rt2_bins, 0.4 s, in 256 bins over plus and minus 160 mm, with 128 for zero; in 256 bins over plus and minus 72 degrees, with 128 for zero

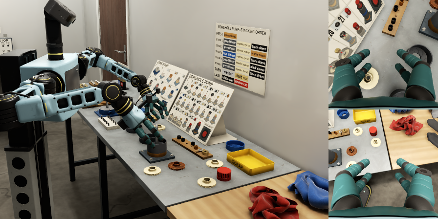R 476 -329 240, 60 22 -77, 34 -94 0, 56, tips 19 -36 131, 19 36 131, -19 36 131, -19 -36 131. L 460 327 90, 53 -37 -76, -57 -82 0, 56, tips 19 36 131, 19 -36 131, -19 -37 131, -19 36 131. Base. Camera 572 -1493 708, -5 95 -30, 100 5 0

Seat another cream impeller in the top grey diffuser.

0 128 128 128 128 128 128 125 128 128 128 128 128 128 128 128 128 128 128 128 127 162 112 128 128 134 125 128 128 128 128 128 128 128 128 128 128 128 128 128 128 128
